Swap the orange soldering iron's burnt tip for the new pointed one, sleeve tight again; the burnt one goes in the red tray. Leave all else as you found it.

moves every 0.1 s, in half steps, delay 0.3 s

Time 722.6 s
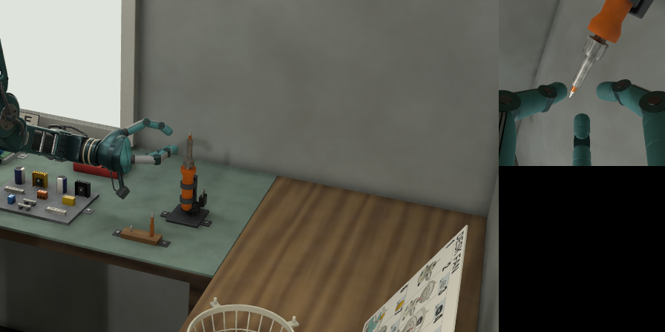C525 R468691679592496539461491592035t500474652i523513652m478513652e386657621

R503454500467478550500
R506456501462468546500
R510458503460458543500
R518462504454448535500
R525466506449440529500
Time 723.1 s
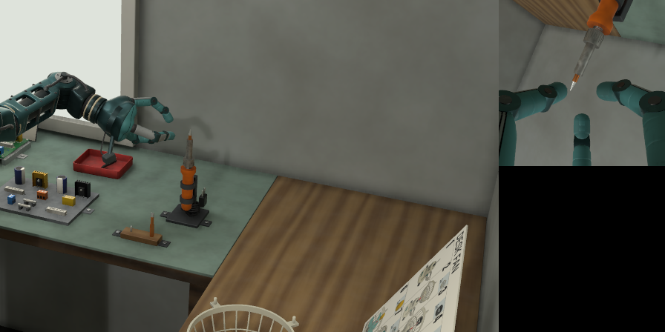C525 R467682678581541542456495590035t500474652i523513652m478513652e382657611

R533476510444432522500
R537486512442426519500
R540496513441420515500
R537502512443416511500
R534510512444416509500
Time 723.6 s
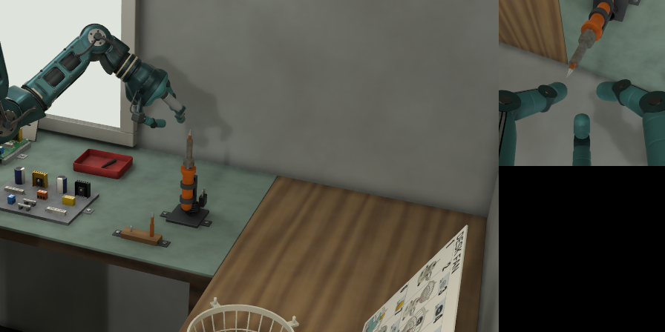C525 R471674680541579545420508560035t500474652i523513652m478513652e391656621

R530516510449418509500
R520526507457426510500
R512534506464434509500
R505548504478458507500
R503562500491482502500
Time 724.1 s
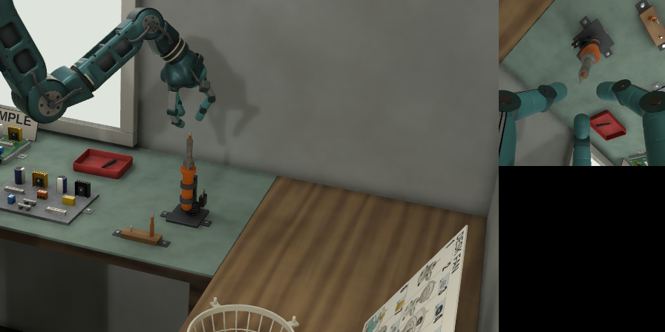C525 R479675682507598516401510486035t500474652i523513652m478513652e411649634

R499570498
R499568498
R499560498
R500550500
R500538500
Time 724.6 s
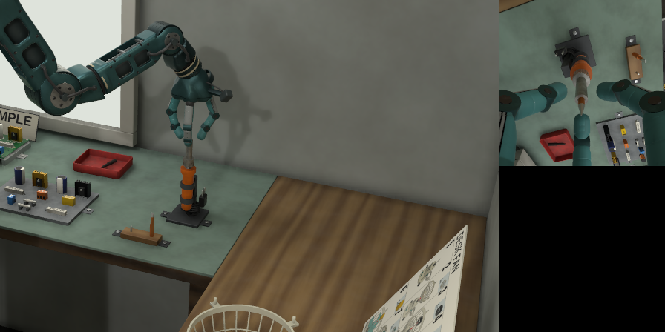C525 R481689683500600499411499455035t500474652i523513652m478513652e414647636

R499528498
R499516498
hold
hold
hold
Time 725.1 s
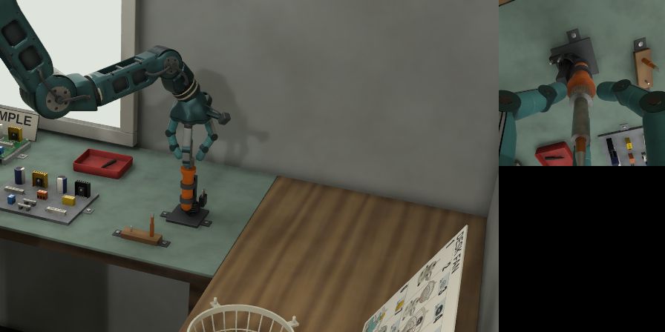C525 R480701683500600500411500455035t500474652i523513652m478513652e413648634

hold
hold
R501498502
hold
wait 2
R500502500t500504500i496498500m504498500
